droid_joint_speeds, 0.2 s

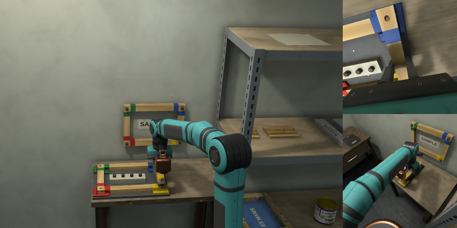R joints -34 3 108 0 70 -163, 561 342 859, 0 0 -100, 30 -95 1, 29. Base. Camera -1076 93 1882, 91 11 -40, 15 -99 5

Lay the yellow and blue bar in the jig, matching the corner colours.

[0.00, -0.05, 0.13, -0.01, -0.24, 0.00, 1.00, 0.000, 0.000, 0.00]
